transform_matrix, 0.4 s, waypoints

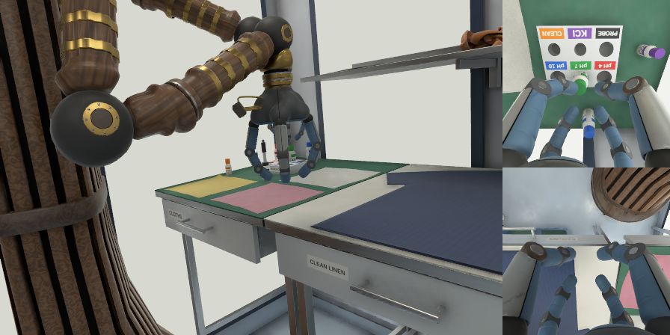R 379 -221 929, 0 0 -100, 41 91 0, 55, tips 0 -37 179, 37 0 179, 0 37 179, -37 0 179. L 688 448 929, 0 0 -100, -91 41 0, 46, tips 0 32 179, 32 0 179, 0 -33 179, -33 0 179. Base. Camera 70 -956 1083, 30 94 -17, 94 -32 -11
right matrix: -0.914 0.405 -0.003 0.379 0.405 0.914 0.001 -0.221 0.003 -0.001 -1.000 0.929; gripper: 0.055; thumb: 0.000 -0.037 0.179; index: 0.037 0.000 0.179; middle: 0.000 0.037 0.179; ring: -0.037 0.000 0.179
left matrix: -0.414 -0.910 -0.003 0.688 -0.910 0.414 0.004 0.448 -0.002 0.004 -1.000 0.929; gripper: 0.046; thumb: 0.000 0.032 0.179; index: 0.032 0.000 0.179; middle: 0.000 -0.033 0.179; ring: -0.033 0.000 0.179
base: 0.000 0.000 0.000

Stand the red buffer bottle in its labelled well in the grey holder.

right matrix: -0.914 0.405 -0.003 0.379 0.405 0.914 0.001 -0.219 0.003 -0.001 -1.000 0.929; gripper: 0.054; thumb: 0.000 -0.037 0.178
left matrix: -0.413 -0.910 -0.015 0.702 -0.910 0.412 0.046 0.602 -0.036 0.033 -0.999 0.922; thumb: 0.000 0.033 0.179; index: 0.033 0.000 0.179
